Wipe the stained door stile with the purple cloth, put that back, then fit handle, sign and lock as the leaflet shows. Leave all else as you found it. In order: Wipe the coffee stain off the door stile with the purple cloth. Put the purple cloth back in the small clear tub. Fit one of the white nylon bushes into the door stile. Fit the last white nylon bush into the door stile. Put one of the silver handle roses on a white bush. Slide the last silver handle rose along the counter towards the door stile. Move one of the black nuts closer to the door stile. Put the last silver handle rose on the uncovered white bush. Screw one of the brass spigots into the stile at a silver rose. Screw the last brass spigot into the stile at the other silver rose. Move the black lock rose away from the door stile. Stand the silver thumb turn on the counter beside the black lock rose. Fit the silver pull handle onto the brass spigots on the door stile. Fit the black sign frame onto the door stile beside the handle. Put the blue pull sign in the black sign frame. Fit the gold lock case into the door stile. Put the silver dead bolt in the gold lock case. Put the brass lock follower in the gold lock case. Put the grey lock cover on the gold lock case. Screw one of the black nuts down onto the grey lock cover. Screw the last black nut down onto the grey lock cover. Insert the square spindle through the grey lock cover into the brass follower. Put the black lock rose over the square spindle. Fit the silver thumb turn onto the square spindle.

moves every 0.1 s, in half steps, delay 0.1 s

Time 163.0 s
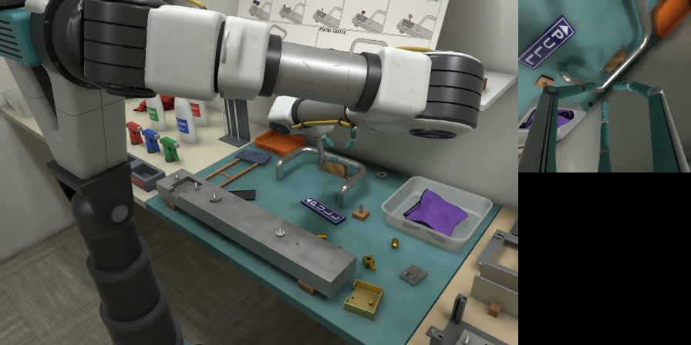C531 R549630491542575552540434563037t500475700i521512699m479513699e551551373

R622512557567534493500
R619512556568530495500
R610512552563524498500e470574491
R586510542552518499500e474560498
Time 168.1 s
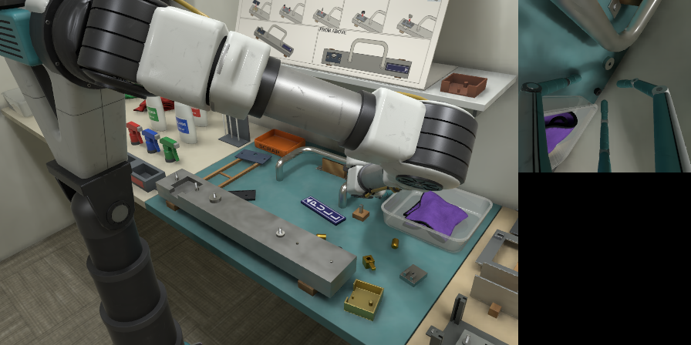C531 R584652487548562562542422546065t500442699i529517699m479512699e547561363

R478496471
R487496484
hold
hold
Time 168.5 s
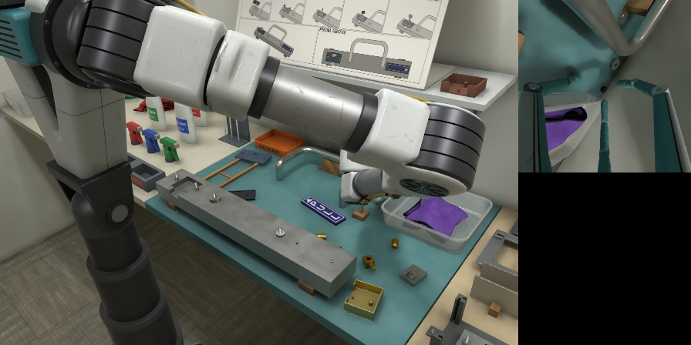C531 R581651482549562561541421546064t500443699i529517699m479512699e547561360

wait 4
R499496498
hold
hold
hold
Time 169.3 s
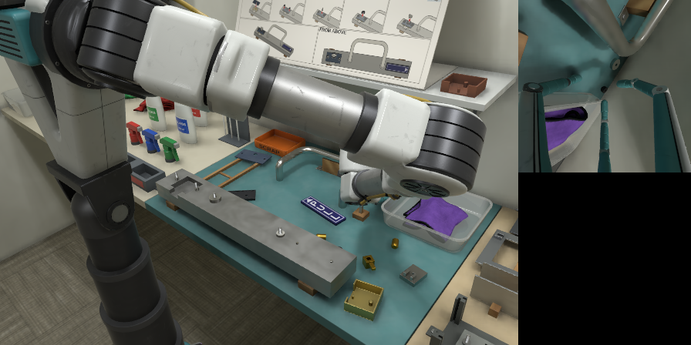C531 R581651482549562561541421546064t500443699i529517699m479512699e547560360

R488498486496502497500
R478498476494504494500
R470498466493506490500
R468496467490508490500
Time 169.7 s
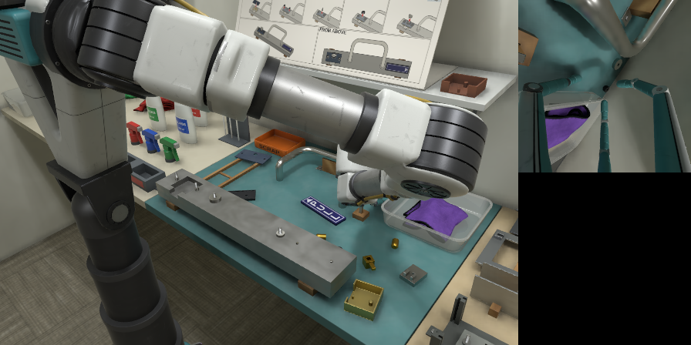C531 R579652479551562560540422547064t500443699i529517699m479512699e547560359

R468498467490508490500
R468498467490508490500
R466498464491506491500e498500492
R466496459493504492500e499496485
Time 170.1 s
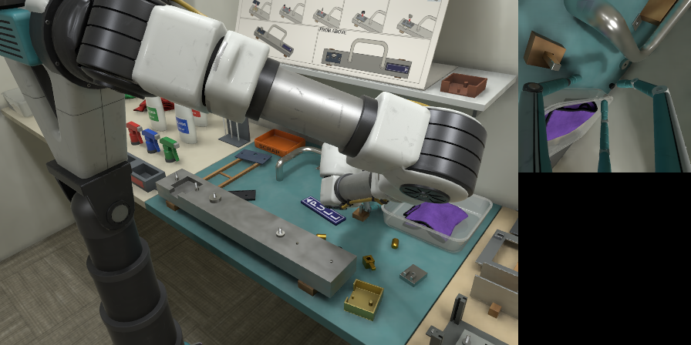C531 R575652474557562554538422550064t500443699i529517699m479512699e547561358

R468498458494504494500
R468498458
R466498459496502497500
R465498457
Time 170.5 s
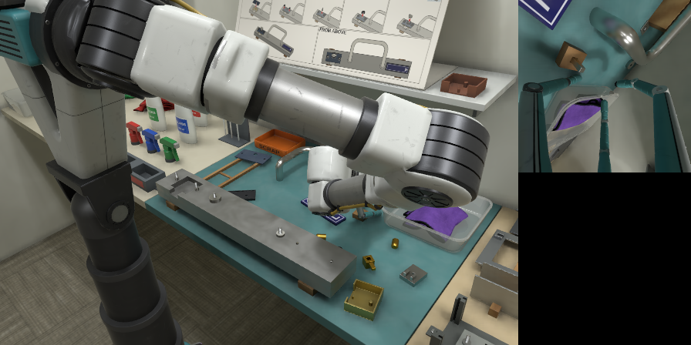C531 R570652467560562551536422552064t500443699i529517699m479512699e546561355

R464498458
R465496460
R465498460
R465496460e495492473
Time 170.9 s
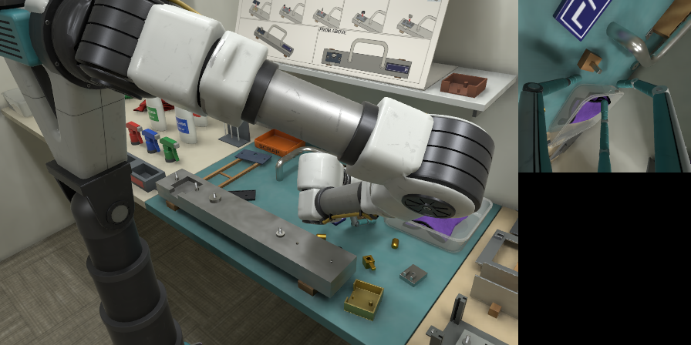C531 R565652460560562550536423552064t500443699i529517699m479512699e545561351

R465498457e495490473
R468498458
R469498460
R472498465
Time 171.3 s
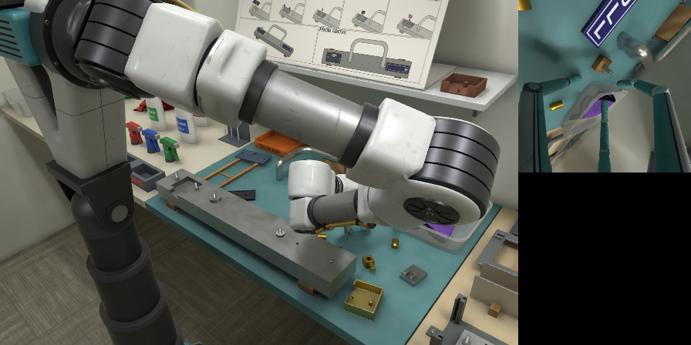C531 R559652452560562550536423552064t500443699i529517699m479512699e544559345

R479496475
hold
R495488496
R497480499
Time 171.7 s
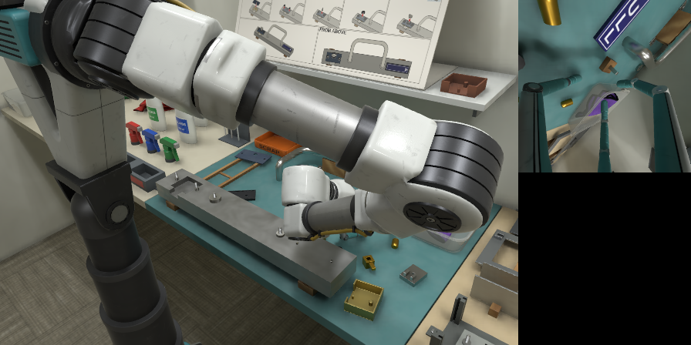C531 R557652449560562550536423552064t500443699i529517699m479512699e543559343

R498474501
R497476499
R497482499
hold
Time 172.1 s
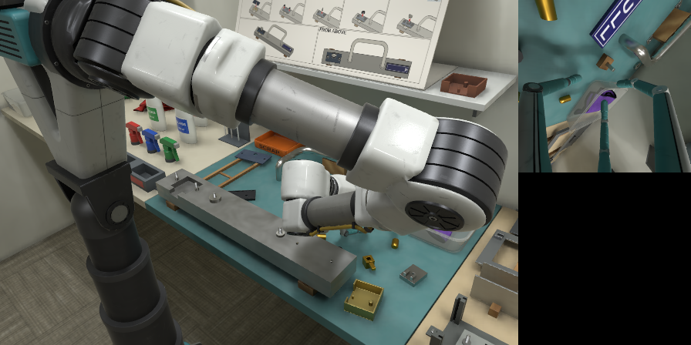C531 R557648449560562550536423552064t500443699i529517699m479512699e543558342

hold
R498498501
hold
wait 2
R496484500
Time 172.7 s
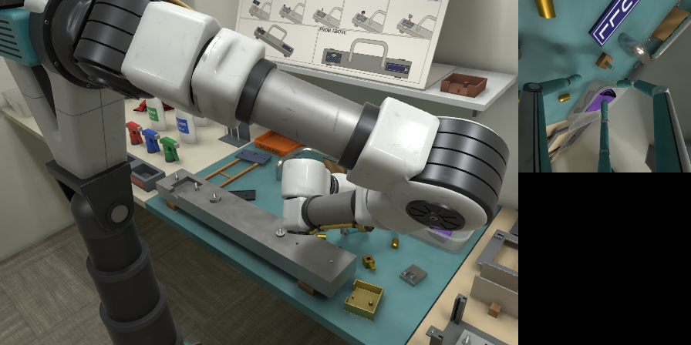C531 R557648449560562550536423552064t500443699i529517699m479512699e543557341

R496472500
R497472499
R497482499
hold
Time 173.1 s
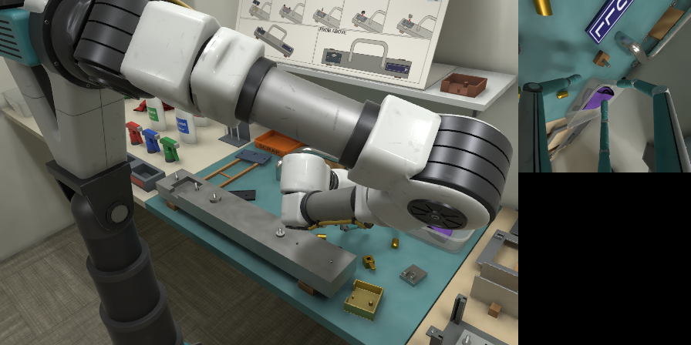C531 R557644449560562550536423552064t500443699i529517699m479512699e543556340

hold
hold
Rt500512500i498498500
Rt500520500
Rt500519500i498499500
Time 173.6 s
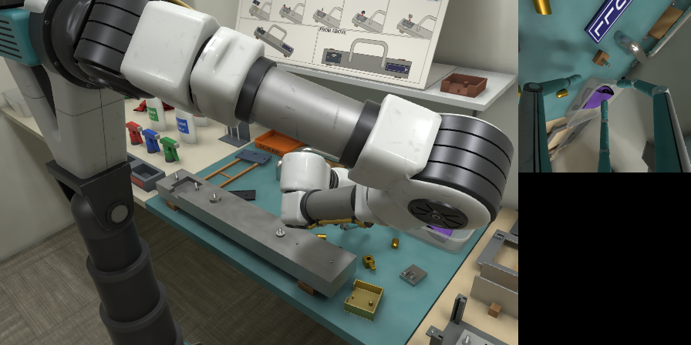C531 R557644449560562550536423552062t500446699i529517699m479512699e543556340

Rt500514500
hold
hold
hold
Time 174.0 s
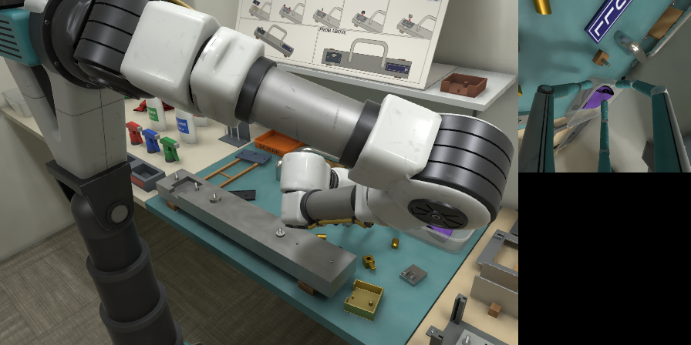C531 R557644449560562550536423552046t500468699i527516699m479512699e543556340

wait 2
R506484506498500496500t500505500i495497500m504498500
R516472516496500493500t500511500i491495500
R542468539492498489500t500512500i490494500m504498500e514490526
R566472558486498483500t500503499i495497499m506497499e520496549
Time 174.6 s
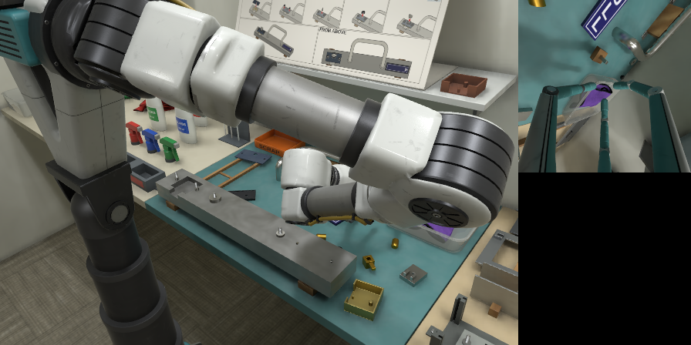C531 R559641451562561549534423554029t500479699i519511699m482510699e544555342

R586478574481496478500t500513495i482489493m521488493e523498567
R594480581479496475500t500502500i498499500m501499500
R598478583478496473500t500510498i489494497m508496497
R598478583477498474500t500495503i508505504m489507504
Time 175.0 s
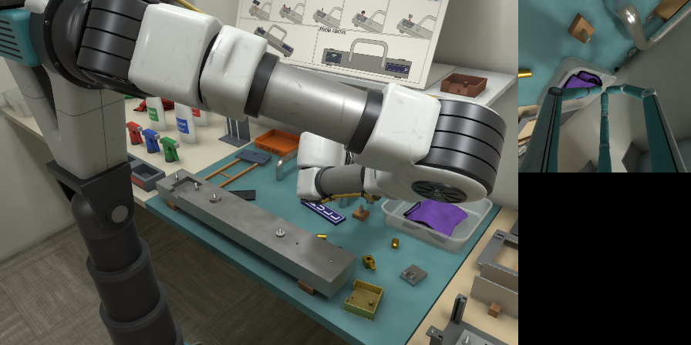C531 R573639461568558545524425562010t500485698i510506697m492504697e547556351

R599478585478498476500e515502590
R597480586478498476500e512498594
R595486583478498476500e508500594
R587494576479498477500e502502588
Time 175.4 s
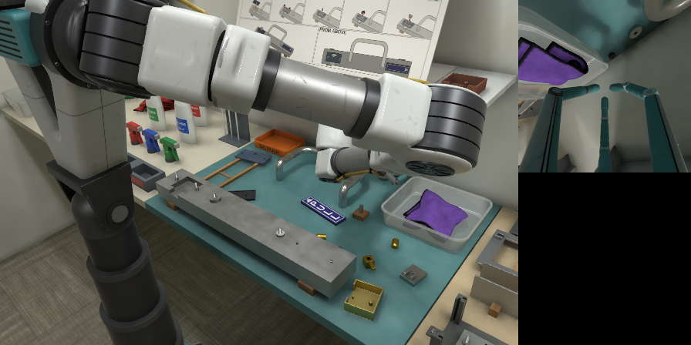C531 R590635475575554539513431571023t500482699i516509700m485509699e549557365

R564510554484498484500
R536522533
R514522513
R502512504499500498500
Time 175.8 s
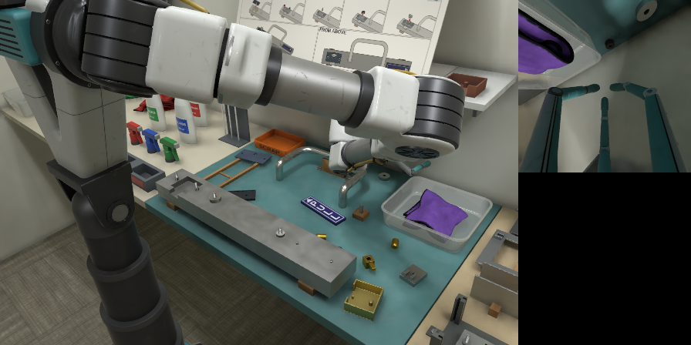C531 R601638484579550535506436577023t500482699i516509700m485509699e549558379

hold
hold
R497498499
hold
Ri515508501m490505500
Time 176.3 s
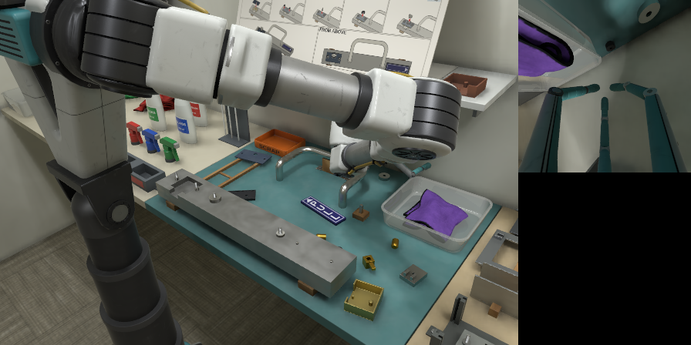C531 R601639484579550535506436577023t500482699i516509700m485509699e549559379

Ri521512504
Ri521512503m493504500
Ri522513501
Ri522513500
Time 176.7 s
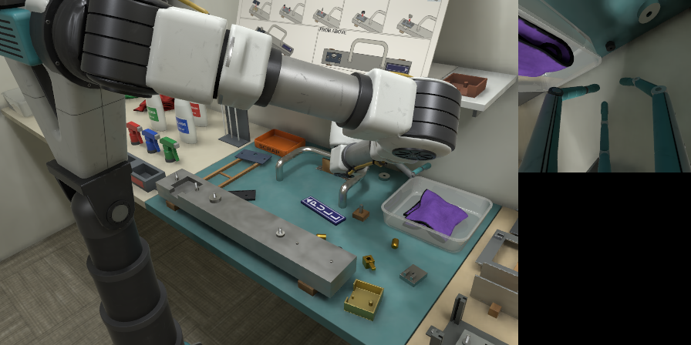C531 R601639484579550535506436577047t500482699i538522703m475514700e549559379

Ri522513498
Ri522513496
Ri522513495
Ri522513494
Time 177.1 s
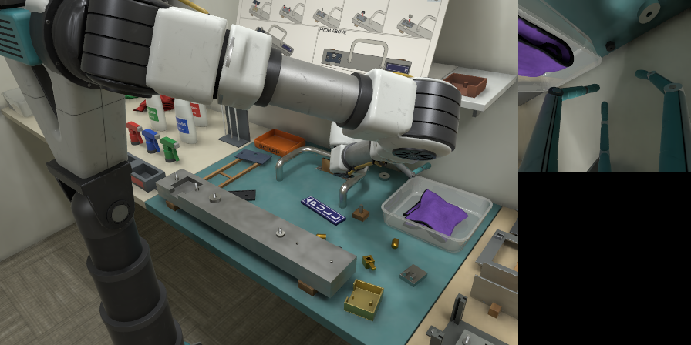C531 R601639484579550535506436577073t500482699i572541700m475514700e549559379

Ri521512492
Ri520512491
Ri516509493
Ri511506495
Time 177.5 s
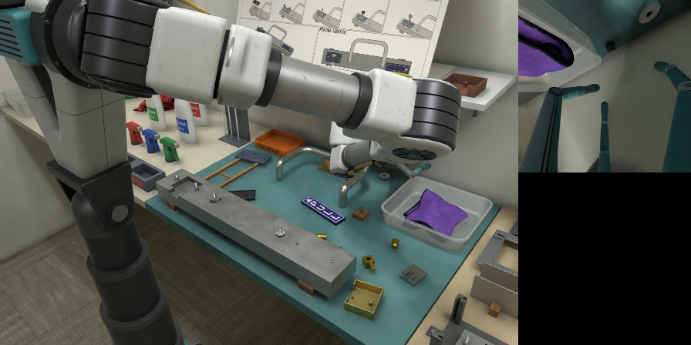C531 R601639484579550535506436577092t500482699i596555691m475514700e549559379

Ri509505496
Ri508505496
Ri508504496
Ri507504495
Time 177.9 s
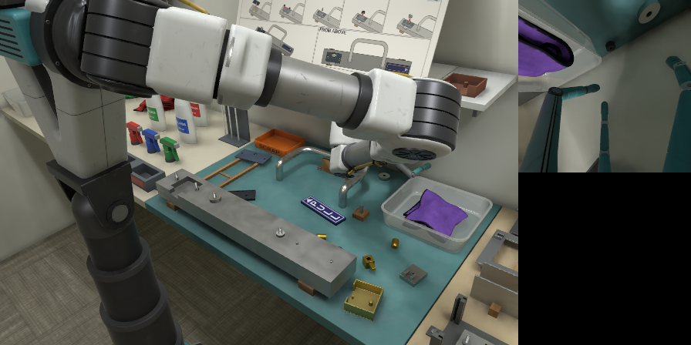C531 R601639484579550535506436577101t500482699i608563685m475514700e549559379

Ri507504496
hold
Ri502501499
R498498501493498499500
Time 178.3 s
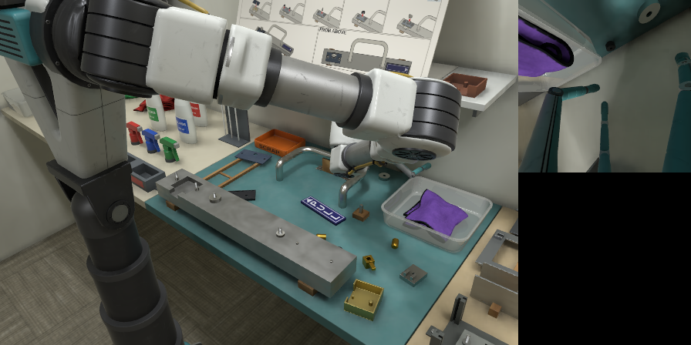C531 R601639484579550535506436577108t500482699i617567680m475514700e549559379

R501500502486496499500
R502502504478494498500
R503504505476494497500
R501502506474494498500
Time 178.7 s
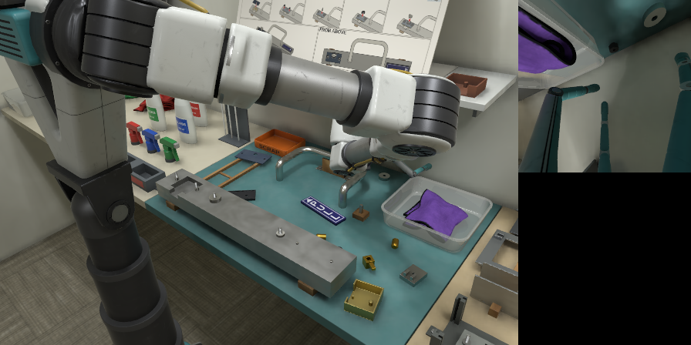C531 R602639484579552533504443582107t500482699i616567680m475514700e549558381

R501502506472494499500
R501504506472494499500
R503504505472494499500
R503504505472492499500
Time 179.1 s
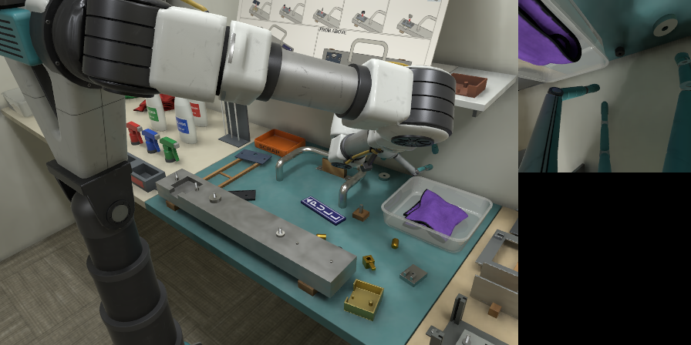C531 R602641485578556527500456590107t500482699i616567680m475514700e549557385

R503504505472492499500
R502504504472492499500
R503504505473492501500e500484534
R500502504478494501500
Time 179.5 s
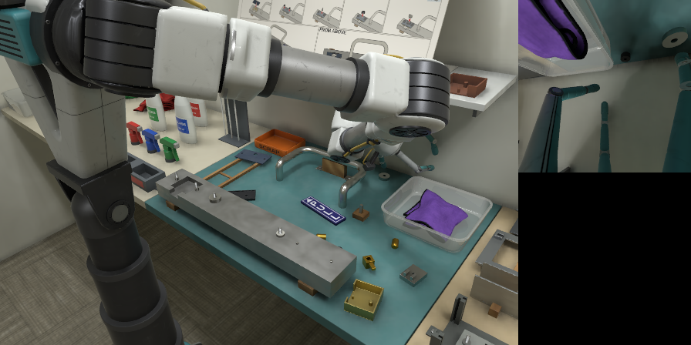C531 R603643485577560521495472596107t500482699i616567680m475514700e549555391

R502500504484496500500
R498498501
R497498499496500500500
hold
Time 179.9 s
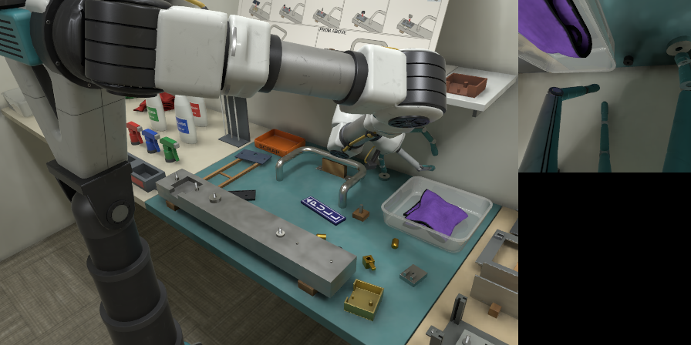C531 R604643485577561518493479598107t500482699i616567680m475514700e549553393

hold
hold
R495506498
R493514495
R493520495
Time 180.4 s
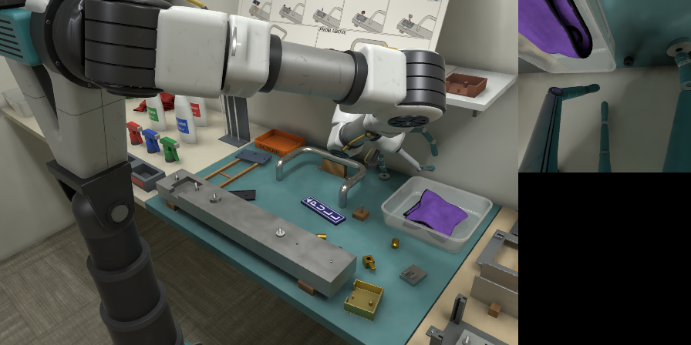C531 R603644485577562518494480598107t500482699i616567680m475514700e549554393

R495520496
R496514497
Ri501499499
Ri503498498
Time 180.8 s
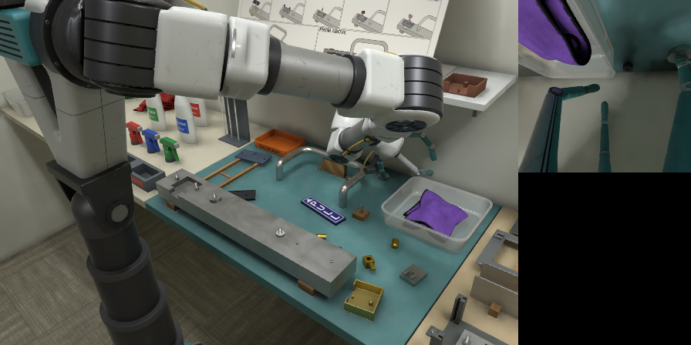C531 R603646485576562518494479598107t500482699i614568681m475514700e548555393

Ri506497497
R502502492i508496496
R505502484i510496495
R507502476i510496495
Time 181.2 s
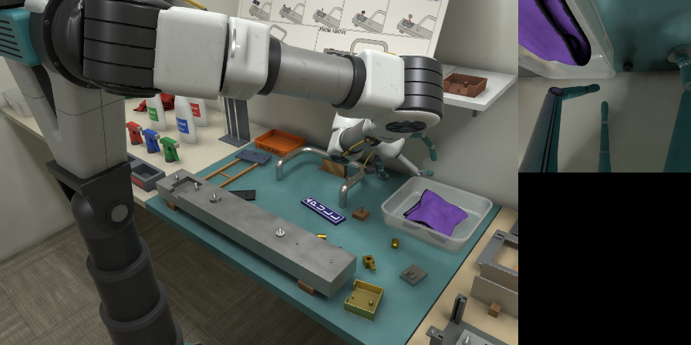C531 R604646484576562519494478597108t500482699i616568679m475514700e548555393

R510502472i508495497
R510504472496498497500i503493501
R512504471i497491506
R513504470i489490511
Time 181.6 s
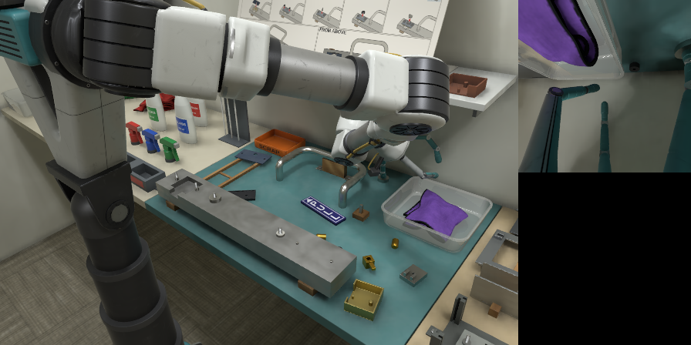C531 R605646480576562519494477597112t500482699i623568675m475514700e549554388

R513504470i484489514
R513504470i486493510
R511504474i492498504e502496487
R507502483i502503496
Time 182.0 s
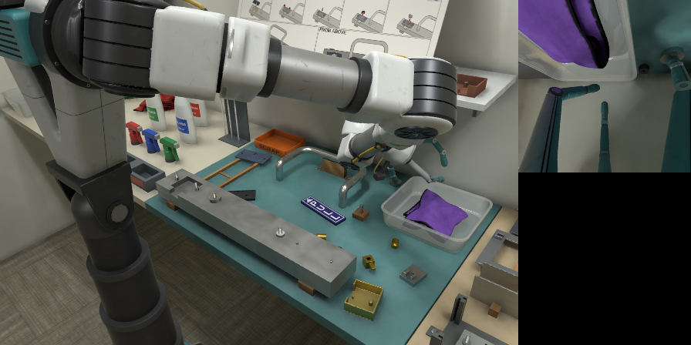C531 R608647477576562519494478597100t500482699i607562687m475514700e550554385

Ri513506489
R500498496i520507485
Ri518503488
Ri516499490
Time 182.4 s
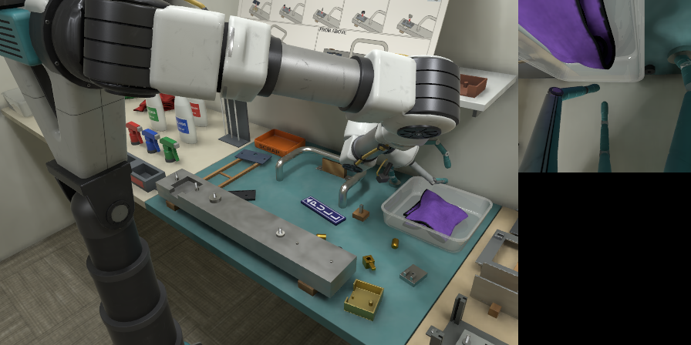C531 R609647475576562519494478597109t500482699i617570678m475514700e550553384

Ri512495494
Ri507492498
Ri501490503
Ri495489508
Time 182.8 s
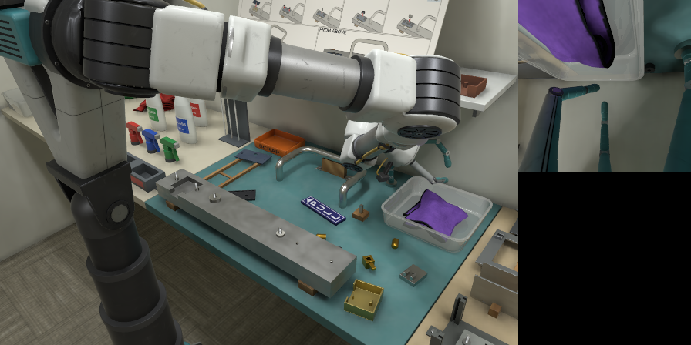C531 R609646475576562519494477597111t500482699i622567675m475514700e550553384

Ri489489511
Ri485490513
R497504486i485494511
R488502474i490499505
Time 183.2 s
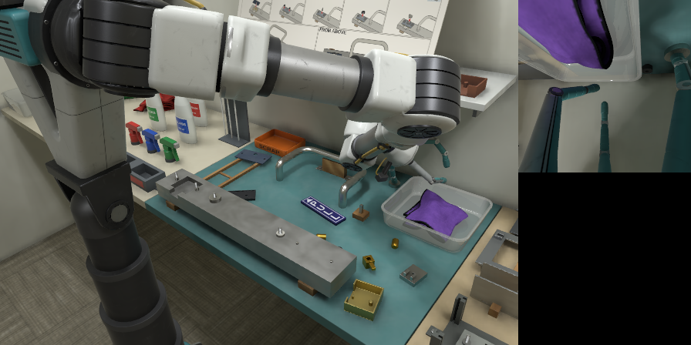C531 R608647475576563519494477597101t500482699i608562687m475514700e550553384

R478500464i502505496
R473498458i508505492
R470498457i515506488
R472498456i519504486
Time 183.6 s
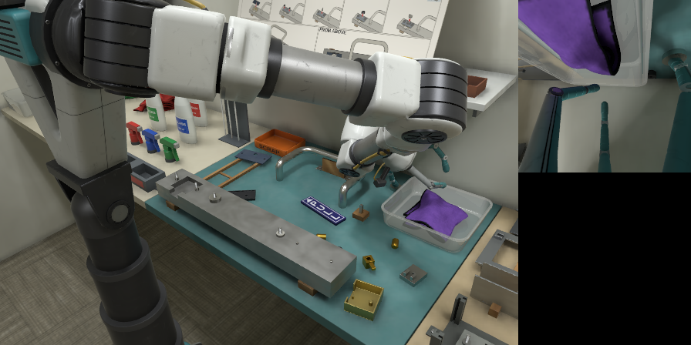C531 R605647469576562519494479597103t500482699i609567683m475514700e551553380

R470500457i517499489e502494467
R471500454i514495493e502492467
R469502455i506490501
R471504454i499487507
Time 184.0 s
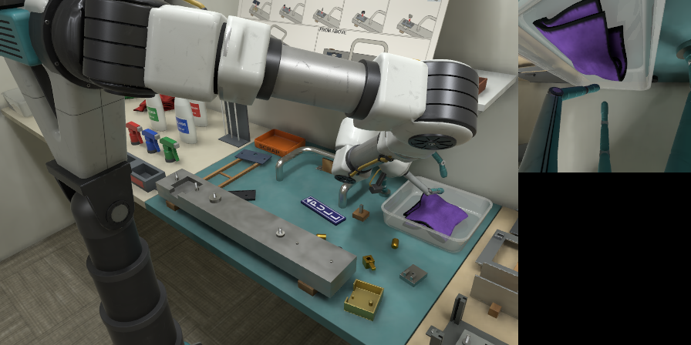C531 R601646463576562519494478597113t500482699i625570672m475514700e551552374

R470504453i492487511
R471504452i484486514
R471504452i489493509
R472504454i495500502
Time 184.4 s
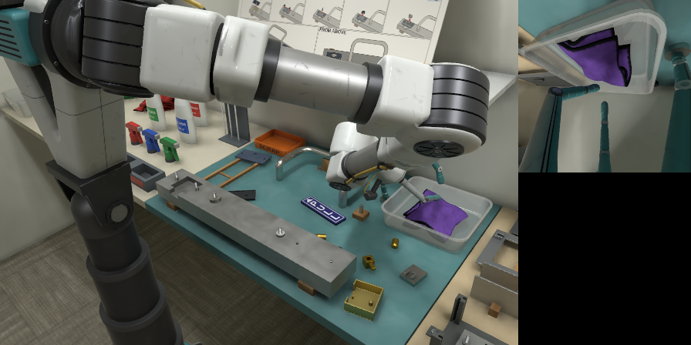C531 R596646456576562519494477597103t500482699i612561685m475514700e551551368

R474502457i503507494
R474502460i506508492
R480500472i512508489e499496485
R487498484i515505488
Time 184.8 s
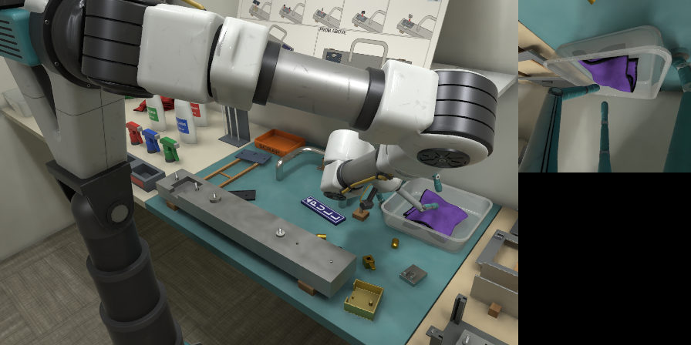C531 R592647448576562519494479597106t500482699i612570680m475514700e551551361

Ri515500490
Ri511493497
Ri502485505
Ri500484507
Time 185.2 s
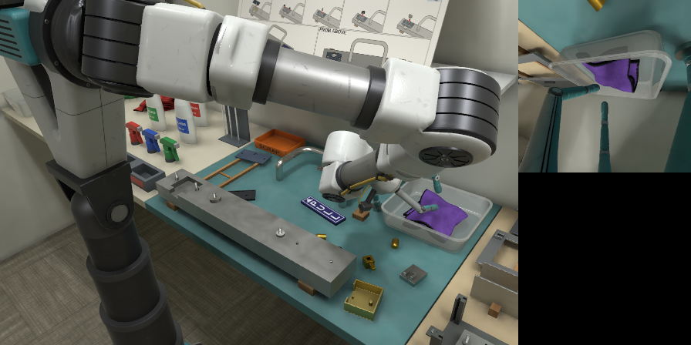C531 R592646448576562519494478597112t500482699i622571675m475514700e551551361

Ri492481512
Ri489484512
Ri489491509
Ri496501501
